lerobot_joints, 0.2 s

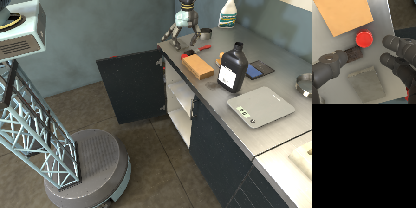R joints 13 59 21 86 -27 41 -139, 805 6 979, -3 1 -100, -92 38 3, 51, tips 0 -38 176, 30 36 178, 0 36 178, -30 122 160. Torso joints 725. Camera 336 -832 1505, 21 66 -72, 92 -38 -8
{"j1.pos": 13.3, "j2.pos": 59.2, "j3.pos": 20.7, "j4.pos": 86.3, "j5.pos": -26.9, "j6.pos": 40.9, "j7.pos": -138.6, "grip.pos": 34, "thumb_x.pos": 0.0, "thumb_y.pos": -38.4, "thumb_z.pos": 175.6, "index_x.pos": 30.3, "index_y.pos": 36.1, "index_z.pos": 177.9, "middle_x.pos": 0.0, "middle_y.pos": 36.1, "middle_z.pos": 177.9, "ring_x.pos": -30.3, "ring_y.pos": 121.8, "ring_z.pos": 159.6, "t1.pos": 725.1}

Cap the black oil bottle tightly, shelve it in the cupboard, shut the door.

{"j1.pos": 13.0, "j2.pos": 60.4, "j3.pos": 20.3, "j4.pos": 86.2, "j5.pos": -27.4, "j6.pos": 39.8, "j7.pos": -138.2, "grip.pos": 34, "thumb_x.pos": 0.0, "thumb_y.pos": -39.6, "thumb_z.pos": 175.9, "index_x.pos": 30.3, "index_y.pos": 36.5, "index_z.pos": 178.0, "middle_x.pos": 0.0, "middle_y.pos": 36.5, "middle_z.pos": 178.0, "ring_x.pos": -30.3, "ring_y.pos": 125.5, "ring_z.pos": 156.1, "t1.pos": 725.0}
